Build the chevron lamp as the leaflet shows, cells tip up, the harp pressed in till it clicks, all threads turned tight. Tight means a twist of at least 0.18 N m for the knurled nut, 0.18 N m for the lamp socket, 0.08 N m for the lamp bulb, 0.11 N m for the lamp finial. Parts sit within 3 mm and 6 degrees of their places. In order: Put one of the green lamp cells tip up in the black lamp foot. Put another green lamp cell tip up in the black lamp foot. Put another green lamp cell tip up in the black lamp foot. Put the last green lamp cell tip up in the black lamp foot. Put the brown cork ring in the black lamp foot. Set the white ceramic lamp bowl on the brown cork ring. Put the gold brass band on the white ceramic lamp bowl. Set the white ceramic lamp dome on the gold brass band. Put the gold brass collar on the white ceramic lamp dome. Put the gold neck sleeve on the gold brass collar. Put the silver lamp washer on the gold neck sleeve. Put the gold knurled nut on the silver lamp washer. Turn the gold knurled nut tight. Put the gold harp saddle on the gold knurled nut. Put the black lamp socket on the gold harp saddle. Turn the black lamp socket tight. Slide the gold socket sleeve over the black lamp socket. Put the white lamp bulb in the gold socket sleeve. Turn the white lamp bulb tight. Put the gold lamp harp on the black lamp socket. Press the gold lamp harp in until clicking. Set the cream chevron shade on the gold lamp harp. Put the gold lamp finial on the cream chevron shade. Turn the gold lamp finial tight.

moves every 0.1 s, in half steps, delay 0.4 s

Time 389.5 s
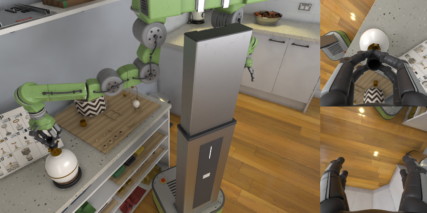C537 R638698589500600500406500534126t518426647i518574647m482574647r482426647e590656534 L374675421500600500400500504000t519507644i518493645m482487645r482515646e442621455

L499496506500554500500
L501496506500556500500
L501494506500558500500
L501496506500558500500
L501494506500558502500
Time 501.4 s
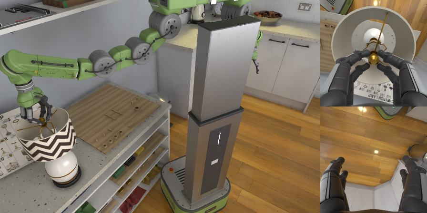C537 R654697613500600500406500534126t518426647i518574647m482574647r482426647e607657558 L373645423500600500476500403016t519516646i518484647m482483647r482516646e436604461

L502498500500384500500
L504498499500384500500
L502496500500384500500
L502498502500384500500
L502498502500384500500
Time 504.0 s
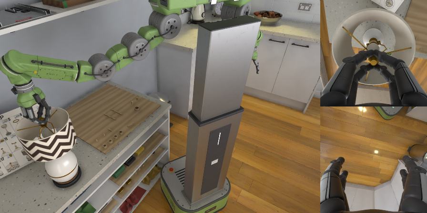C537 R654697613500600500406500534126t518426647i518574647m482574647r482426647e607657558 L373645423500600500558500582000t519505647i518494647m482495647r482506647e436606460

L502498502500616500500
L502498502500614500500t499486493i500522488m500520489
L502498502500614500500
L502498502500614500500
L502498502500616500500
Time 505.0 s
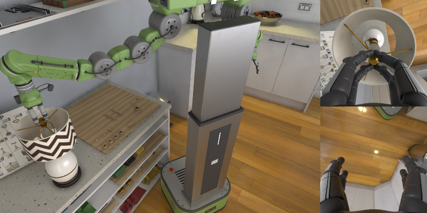C537 R654697613500600500406500534126t518426647i518574647m482574647r482426647e607657558 L373645423500600500542500409000t519505646i518495647m482495647r482506647e436604461

L500498500500616500500
L500498502500614502500
L502498502500614502500
L502498502500614502500
L500498502498616500500
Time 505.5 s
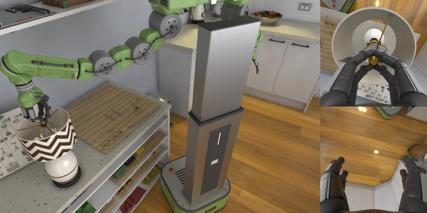C537 R654697613500600500406500534126t518426647i518574647m482574647r482426647e606656558 L373645423500600500443501418000t519505646i518494647m482495647r482506647e437602461

L500498502498616500500
L502498502500614500500
L502498502500614502500
L500498502500616502500e502486502
L500498502500610500500t500487493i500521488
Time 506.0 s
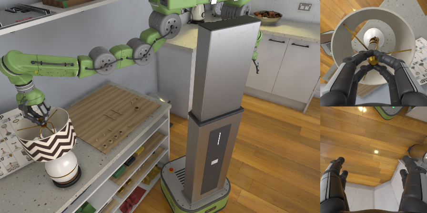C537 R654697613500600500406500534126t518426647i518574647m482574647r482426647e606656558 L373645423500600500400500508000t519505646i518494647m482495647r482505647e437598462

L502498502500584500500t500492496i500514492m500513493r500487493
L502498502500554500500t500503499i500500497m500500498r500500498
L500498502500526500500t500510500i500491499m500490500r500509500
Lt500510500i500490500m500490500r500510500
Li500491501m500491501
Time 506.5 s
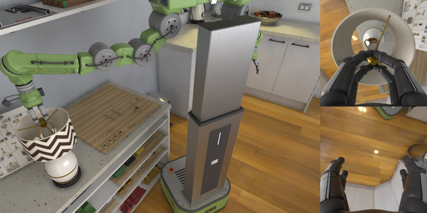C537 R655697613500600500406500534126t518426647i518574647m482574647r482426647e606656558 L373645423500600500453500588000t519505646i518494647m482495647r482505647e438594462

Li500495501m500494501
L504498499500496500500i500499500m500498500
L504498499500482500500
L504498499500462500500
L502498500500426500500
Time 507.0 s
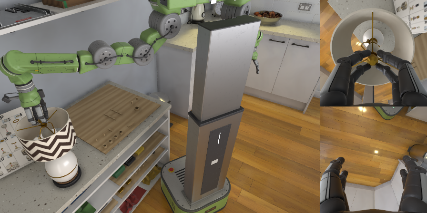C537 R654697613500600500406500534126t518426647i518574647m482574647r482426647e606656558 L373645423500600500469500595015t519515646i518484646m482485646r482515646e438593462

L502498500500396500500
L502498502500382500500
L502498502500380500500
L502498502500378500500
L504498499500378500500
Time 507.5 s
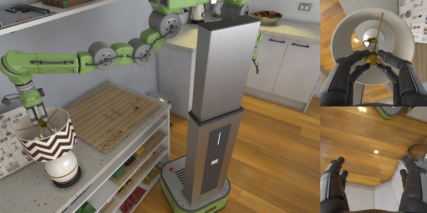C537 R654697613500600500406500534126t518426647i518574647m482574647r482426647e606656558 L373645423500600500435500576016t519516646i518484646m482484646r482516646e438595462

L504498499500380500500
L502500500500380500500
L502498502500378500500
L502498502500378498500
L502498500500378498500
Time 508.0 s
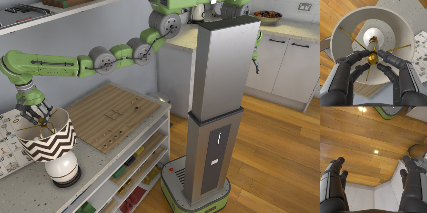C537 R654697613500600500406500534126t518426647i518574647m482574647r482426647e606656558 L373645423500600500403500477016t519516646i518484646m482484646r482516646e437601461

L502498500500378500500
L502498502500380500500
L504498501500380500500
L504498501500378500500
L502498500500378500500
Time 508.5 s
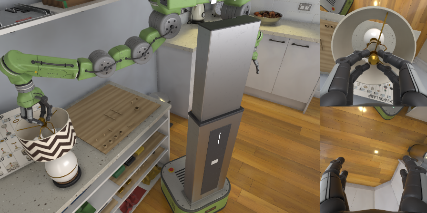C537 R654697613500600500406500534126t518426647i518574647m482574647r482426647e606656558 L373645423500600500477500403016t519516646i518484646m482484646r482516646e436604461

L502498500500378500500
L502498500500378500500
L502498502500378500500
L502498502500380500500
L502498502500380500500
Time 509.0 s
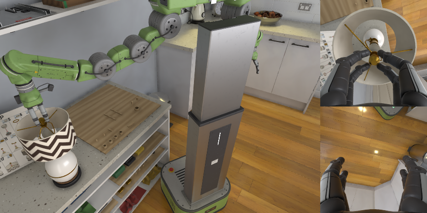C537 R654697613500600500406500534126t518426647i518574647m482574647r482426647e606656558 L373645423500600500576500435016t519516646i518484646m482484646r482516646e436605461

L504498499500378500500
L504498499500378500500
L502498500500384500500t500498500i500502500m500502500r500498500
L502498500498412500500t500496500i500505500m500504500r500495500
L502498502498444500500m500504500
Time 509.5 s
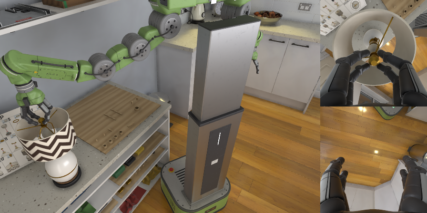C537 R654697613500600500406500534126t518426647i518574647m482574647r482426647e606656558 L373645423500600500592499539016t519516646i518484646m482484646r482516646e435606460

L502498502500474500500t500496500i500505500m500505500r500495500
Lt500496500i500505500m500505500r500495500
Lt500496500i500505500m500505500r500495500
Lt500496500i500505500m500499500r500499500
L502498500500508502500t500496501i500505500
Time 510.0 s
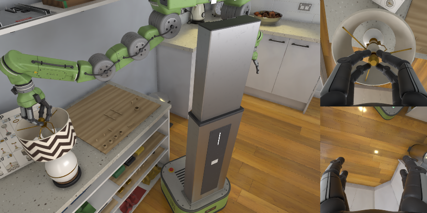C537 R654697613500600500406500534126t518426647i518574647m482574647r482426647e606656558 L373645423500600500538500593008t519512646i518488646m482487646r482512647e435606461

L502498500500546502500t500499500i500503499m500504499r500496499
L502498500500588500500t500495497i500509496m500512496r500488496
L502498502500612500500t499497498i500506497m500509498r500491497
L502498502500616500500t499495497i500509496m500509497r500490496
L502498502500616502500t500490495i500516492m500515493r500484492
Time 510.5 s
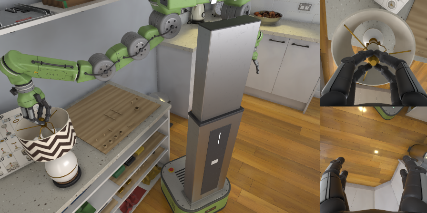C537 R654697613500600500406500534126t518426647i518574647m482574647r482426647e606656558 L373645423500600500542500591000t519507647i518493647m482489647r482509647e436606460

L502498502500616502500t500487493i500520489m500519490r500479489
L502498502500616500500
L502498502498616500500
L502498502500616500500
L502498502500616500500
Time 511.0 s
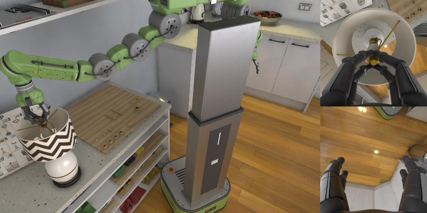C537 R654697613500600500406500534126t518426647i518574647m482574647r482426647e606656558 L373645423500600500599500514000t519506646i518495646m482495646r482506646e436606460

L502498502500616500500
Re500498500 L502498502500616500500e500500500
L502498500500616500500
L502498500500616500500
L502498502498616500500
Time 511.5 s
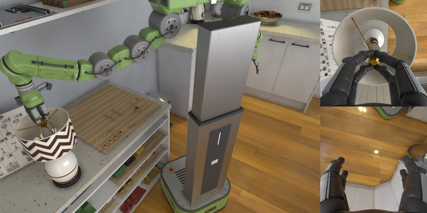C537 R654697613500600500406500534126t518426647i518574647m482574647r482426647e606656558 L373645423500600500561500421000t519506646i518495646m482495646r482506646e436604461

R502500502 L502498502498616502500
L502498500500616502500
L502498500500616500500
L500498500500614500500
L500498502500616500500
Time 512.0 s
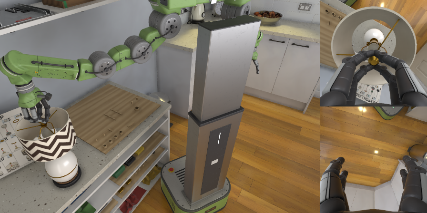C537 R654697613500600500406500534126t518426647i518574647m482574647r482426647e606656558 L373645423500600500462500408000t519506646i518495646m482495646r482505646e437604461

L502498502500616500500r500481490
L500498502498616500500
L500498502500616502500
L502498502500616502500
L502498502500616500500
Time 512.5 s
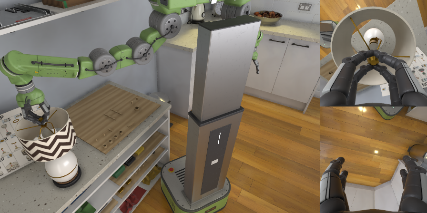C537 R655697613500600500406500534126t518426647i518574647m482574647r482426647e606656558 L373645423500600500401500488000t519506645i518495646m482495646r482505646e437600461

L500498502500610500500t500488494i500519490
L500496502500584500500t500493496i500512493m500511494r500488493
L502496502500554502500t500503500i500499498m500499499r500501498
L502498502500526502500t499510501i500491500m500491501r500510500
L502498502500508500500i500490501m500490501r500510501
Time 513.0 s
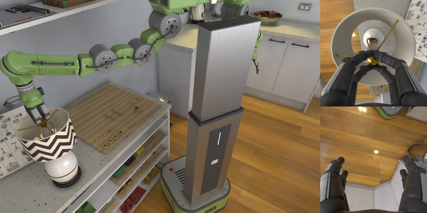C537 R655697613500600500406500534126t518426647i518574647m482574647r482426647e606656558 L373645423500600500440500580000t519506645i518495646m482495646r482505646e438595462

Lt500507501i500490501m500491501
L502498500i500495501
Li500499500
hold
hold
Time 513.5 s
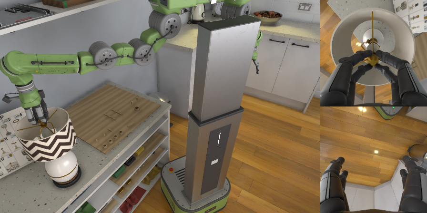C537 R655697613500600500406500534126t518426647i518574647m482574647r482426647e606656558 L373645423500600500471500596012t518515646i518486646m482487646r482514646e438594462

hold
L502498502500482500500
L502498502500460500500
L502498500500426500500
L504498499500396500500
L502498500500382500500
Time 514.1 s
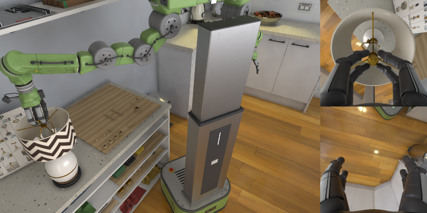C537 R654697613500600500406500534126t518426647i518574647m482574647r482426647e606656558 L373645423500600500469500595016t519516647i518484647m482484646r482516647e438594462

L502498500500378500500
L502498502500378500500m500501500
L502496502500378500500
L502498502500378500500
L502498500500378500500
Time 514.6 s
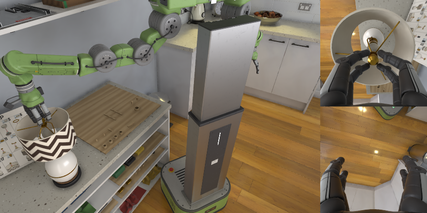C537 R654697613500600500406500534126t518426647i518574647m482574647r482426647e606656558 L373645423500600500410500543016t519516647i518484647m482483646r482516647e438598461

L504500499500378500500
L502498500500378500500
L502498502500378500500
L502496502500380500500
L504498501502378500500
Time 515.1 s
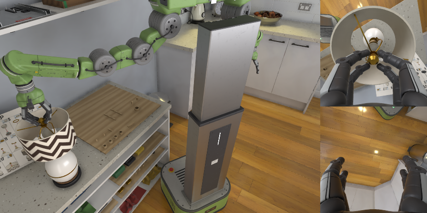C537 R654697613500600500406500534126t518426647i518574647m482574647r482426647e606656558 L373645423499600500422500438016t519516647i518484647m482484646r482516647e437603461

L502498500502378500500
L502498500500378500500
L502498500500378500500
L502498502500378500500
L504498499500378500500
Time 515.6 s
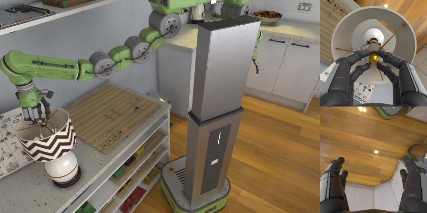C537 R654697613500600500406500534126t518426647i518574647m482574647r482426647e606656558 L373645423499600500521500402016t519516647i518484647m482484646r482516647e436605461

L504498499500378500500
L504500501502378500500
L502496502500378500500
L502498500500378500500
L502498500500378500500
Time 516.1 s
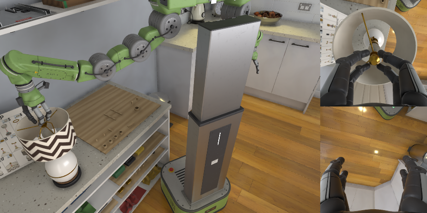C537 R654697613500600500406500534126t518426647i518574647m482574647r482426647e606656558 L373645423500600500597500475016t519516647i518484647m482484646r482516647e436606461

L502498500500384502500t500497500i500503500m500502500r500497500
L502498502500412502500t500495500i500505500m500504500r500495500
L504498501500446500500t500495500m500504500r500495500
L502498500500474500500t500495500i500505500m500505500r500495500
L502498500t500495500i500505500m500505500r500495500
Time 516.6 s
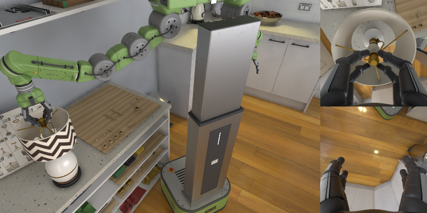C537 R654697613500600500406500534126t518426647i518574647m482574647r482426647e606656558 L373645423500600500566500575016t519516647i518484647m482484646r482516647e436606460

Lt500495500i500505500m500505500r500495500
Lt500495500i500505500m500505500r500500499
L502498502500508500500t500499500i500501500m500501500r500498499
L502498502498546500500t500495498i500508497m500508497r500491497
L502498502498590500500t500491496i500513494m500513494r500485495
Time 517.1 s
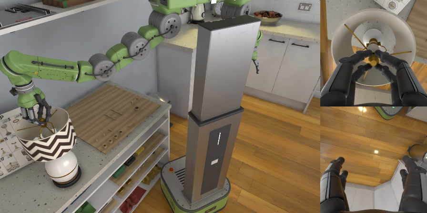C537 R655697613500600500406500534126t518426647i518574647m482574647r482426647e606656558 L373645423500600500536500593001t519508647i518491647m482490647r482509647e436607460

L502498502500612500500t500489495i500516492m500515493r500483493
L502498502500616500500t500488494i500518491m500517491r500482491
L502498502500616500500t500487493i500520490m500518490r500481490
L500498502500616500500i500521489m500519490r500480489
L500496502500616500500
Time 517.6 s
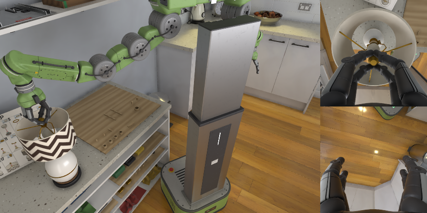C537 R655697613500600500406500534126t518426647i518574647m482574647r482426647e606656558 L373645423500600500571500570000t519505647i518493647m482494646r482506647e436607461

L502496502500616500500
L502498502500616500500t499487493
L502498502500616500500
Re500498500 L502498502500616500500e500502500
L502498502500616500500
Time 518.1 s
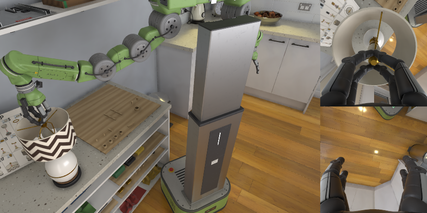C537 R654697613500600500406500534126t518426647i518574647m482574647r482426647e606656558 L373645423500600500596500473000t519504646i518494647m482495646r482505646e436606461

L502498502500618500500
L502496502500618500500
L502496500498616500500
L502498500498616502500
L502498502500616500500
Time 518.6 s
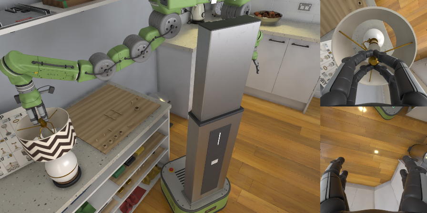C537 R655697613500600500406500534126t518426647i518574647m482574647r482426647e606656558 L373645423500600500524500403000t519504646i518494647m482495646r482505646e436605461

L502498502500616500500
L500498502500616500500
L502498500500616500500
L502496502500616500500
L502498502500616502500
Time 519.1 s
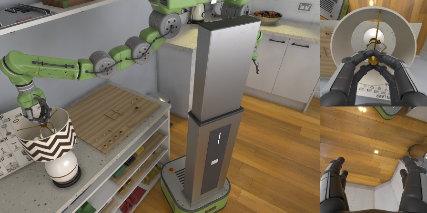C537 R655697613500600500406500534126t518426647i518574647m482574647r482426647e606656558 L373645423500600500427500431000t519504646i518494647m482495646r482505646e437603461

L500498502500616502500
L502496502500616500500
L502498502500616500500
L500498502500610500500i500520490r500481490
L502496502500584500500t500493496i500513493m500512494r500487493
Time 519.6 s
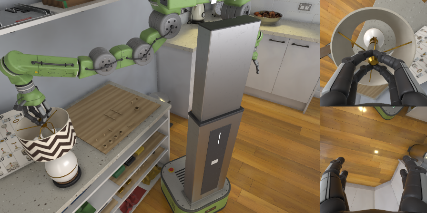C537 R654697613500600500406500534126t518426647i518574647m482574647r482426647e606656558 L373646423500600500404500529000t519504646i518494647m482495646r482505646e438599462

L502496502500554502500t500504499i500501498m500499498r500501498
L502498502500526502500t500511500i500492500m500491500r500510500
Lt499511501i500491501m500490501r500510501
Li500491500m500491501r500509501
L502498500i500495501m500495501r500504501
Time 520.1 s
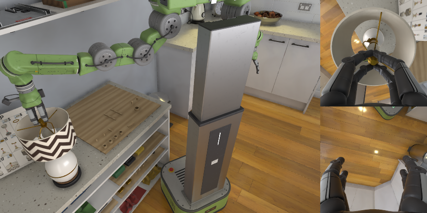C537 R655697613500600500406500534126t518426647i518574647m482574647r482426647e606656558 L373645423500600500464500593000t519505646i518493647m482494646r482505646e438595462

L502498500500500500500i500498500m500498500
L502498500500498500500
L504498499500482500500
L504498499500462500500m500501500
L502498502500426500500
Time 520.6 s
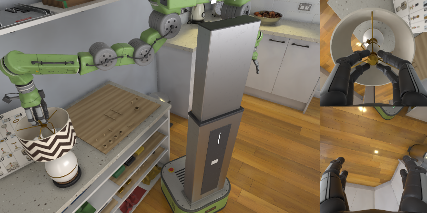C537 R655697613500600500406500534126t518426647i518574647m482574647r482426647e606656558 L373645423500600500471500596016t518516647i518484647m482484647r482516647e438594462

L502498502500396500500
L502498500500382500500
L502498500500378500500
L502498500500378500500
L502498502500378500500
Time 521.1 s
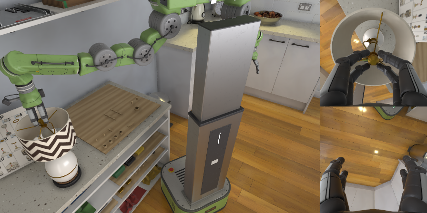C537 R655697613500600500406500534126t518426647i518574647m482574647r482426647e606656558 L373645423500600500436500577017t518516647i518484647m482484646r482516647e438597462

L502498502500378500500
L502498502500378500500
L504498499500378500500
L502498500500378500500
L502498502500376500500
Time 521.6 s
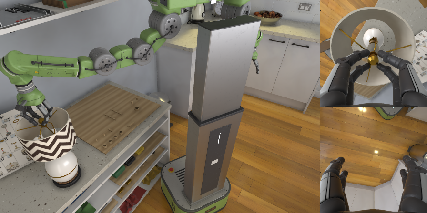C537 R654697613500600500406500534126t518426647i518574647m482574647r482426647e606656558 L373645423500600500402500478017t518516647i518484647m482484646r482516647e437601461

L502498502500378500500
L502498500500378500500
L502498500500378500500
L504498501500378500500
L504498501500378500500
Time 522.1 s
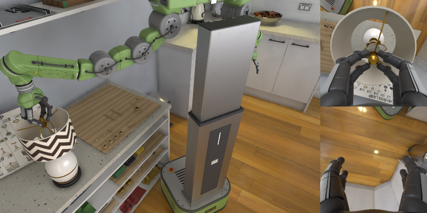C537 R654697613500600500406500534126t518426647i518574647m482574647r482426647e606656558 L373645423500600500477500403017t518516647i518484647m482484646r482516647e436604461

L502498502500378502500
L502496500500378502500
L502498500500378500500
L502498500502378500500
L502498502500378500500
